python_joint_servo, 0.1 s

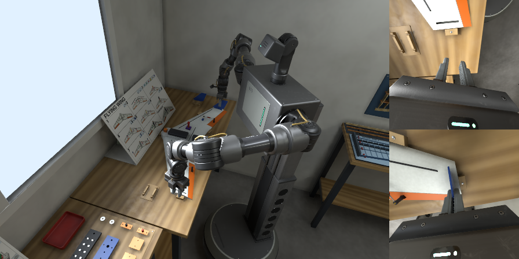R joints 68 114 -137 98 -22 2 -76, 9 -682 65, 0 0 -100, -55 -84 0, 3. L joints 94 7 -126 90 -54 3 -148, 516 103 122, 0 0 -100, -63 78 0, 26. Torso joints 911. Base. Camera 672 842 1116, -23 -75 -62, -96 26 4
right.servo_j([1.191, 1.986, -2.397, 1.704, -0.386, 0.027, -1.326])
right.gripper.move(0.003)
left.servo_j([1.635, 0.129, -2.207, 1.577, -0.941, 0.058, -2.583])
left.gripper.move(0.026)
torso.move(0.911)
base.move(0.000, 0.000, 0.000)

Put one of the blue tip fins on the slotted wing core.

right.servo_j([1.205, 1.977, -2.425, 1.697, -0.371, 0.024, -1.324])
right.gripper.move(0.000)
